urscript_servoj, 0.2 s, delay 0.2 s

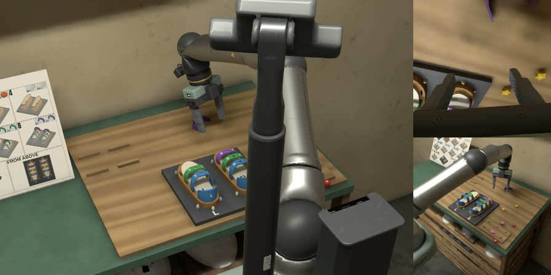R joints 29 63 49 65 133 -89 -6, 631 -96 87, -30 -12 -95, 40 -92 -1, 76. Torso joints 543. Base. Camera -688 532 1141, 72 -33 -61, -42 -91 -1
servoj([0.5118, 1.0918, 0.8474, 1.1414, 2.3270, -1.5494, -0.1102])
rq_move(80)
set_torso([0.543])
set_base([0.000, 0.000, 0.0000])

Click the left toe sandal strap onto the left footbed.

servoj([0.5537, 1.1633, 0.9502, 1.0142, 2.2497, -1.3321, -0.4641])
set_base([0.000, 0.000, 0.0001])
